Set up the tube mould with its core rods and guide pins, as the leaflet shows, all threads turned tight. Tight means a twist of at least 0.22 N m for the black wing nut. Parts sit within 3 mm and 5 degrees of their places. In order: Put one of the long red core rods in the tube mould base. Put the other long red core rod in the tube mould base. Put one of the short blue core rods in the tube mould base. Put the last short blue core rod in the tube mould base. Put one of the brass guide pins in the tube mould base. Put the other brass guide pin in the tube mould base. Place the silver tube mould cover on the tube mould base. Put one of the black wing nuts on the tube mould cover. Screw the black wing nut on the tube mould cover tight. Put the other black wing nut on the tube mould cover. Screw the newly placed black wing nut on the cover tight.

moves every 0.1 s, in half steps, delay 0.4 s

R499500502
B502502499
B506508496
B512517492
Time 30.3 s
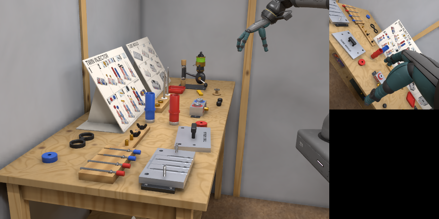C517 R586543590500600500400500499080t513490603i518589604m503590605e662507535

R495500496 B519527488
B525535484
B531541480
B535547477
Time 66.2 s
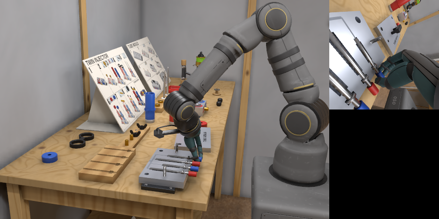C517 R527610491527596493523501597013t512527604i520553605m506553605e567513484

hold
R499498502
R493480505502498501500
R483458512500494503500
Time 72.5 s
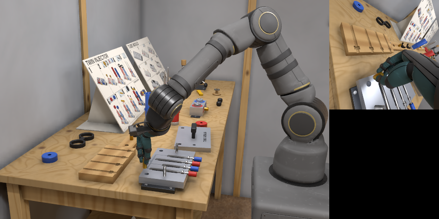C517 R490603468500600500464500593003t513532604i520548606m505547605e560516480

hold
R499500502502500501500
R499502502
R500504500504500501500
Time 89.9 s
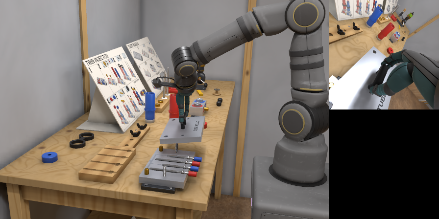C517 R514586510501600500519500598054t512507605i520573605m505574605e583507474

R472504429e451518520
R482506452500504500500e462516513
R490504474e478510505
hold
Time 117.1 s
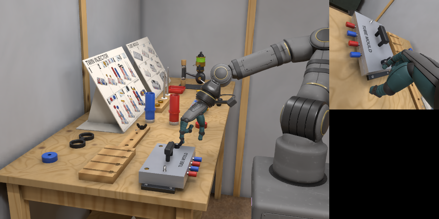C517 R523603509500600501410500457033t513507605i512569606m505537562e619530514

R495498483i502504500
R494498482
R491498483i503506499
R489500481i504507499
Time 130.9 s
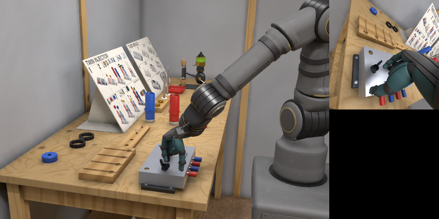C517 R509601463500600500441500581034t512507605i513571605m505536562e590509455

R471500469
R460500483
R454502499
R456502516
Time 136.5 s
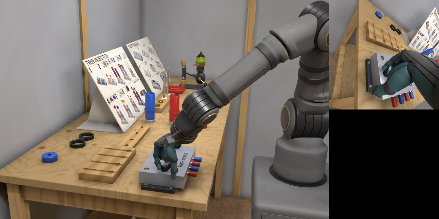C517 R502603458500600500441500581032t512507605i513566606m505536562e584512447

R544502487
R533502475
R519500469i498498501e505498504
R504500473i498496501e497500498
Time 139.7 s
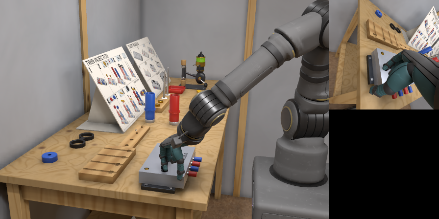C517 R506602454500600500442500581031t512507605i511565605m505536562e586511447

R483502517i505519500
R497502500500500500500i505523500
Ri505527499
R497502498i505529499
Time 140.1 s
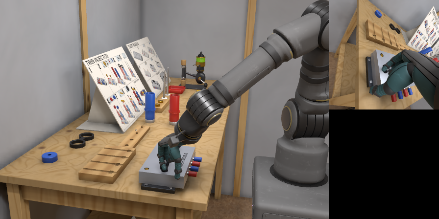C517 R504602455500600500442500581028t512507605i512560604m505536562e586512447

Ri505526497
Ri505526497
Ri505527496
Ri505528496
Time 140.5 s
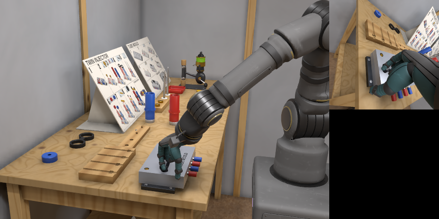C517 R505602454500600501442499582031t512507605i513565605m505536562e586512446

R496502505t500499500i505530495
R500498503i505531494
R500482503i505531493
R498464506i505529493
R499446507i504527493e508478567
R504442508i504525493e495476599
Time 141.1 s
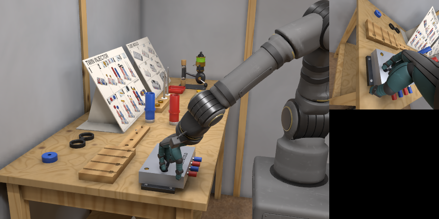C517 R506602453500600501442499582034t512506605i514570606m505536562e587512447

R512450504501500498500i497491502e512486556
R517438501i495478506e549500493
R521420496i495478506
R522412495
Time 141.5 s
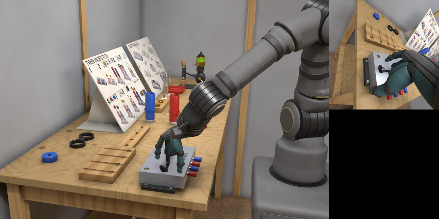C517 R506595454500600500442500581048t512506605i518597600m505536562e588508457

R520426498i499494501
R513454500
R507478501500500500500
hold
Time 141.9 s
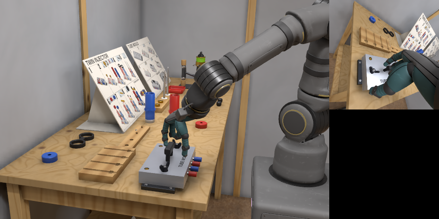C517 R510582453500600501442500581037t512506605i513575606m505536562e598509455

hold
R498500503
hold
hold
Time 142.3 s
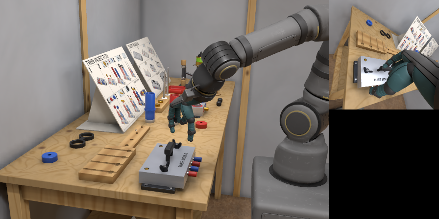C517 R512576453500600501442500581036t512506605i513573606m505536562e602510453

hold
hold
hold
hold
hold
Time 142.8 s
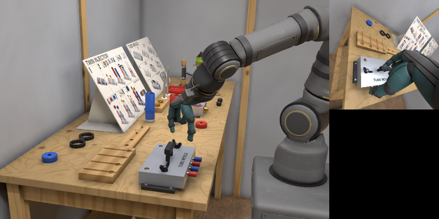C517 R511576453500600501442499581036t512506605i513573606m505536562e602510453

hold
hold
hold
hold
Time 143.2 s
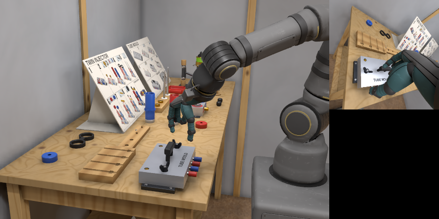C517 R511576453500600501442499581036t512506605i513573606m505536562e602510453

hold
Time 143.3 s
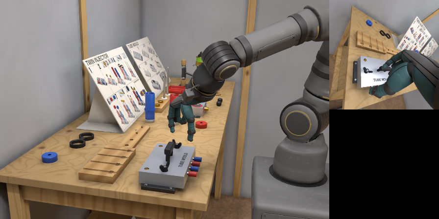C517 R511576453500600501442499581036t512506605i513573606m505536562e602510453

hold
hold
hold
hold
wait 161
done
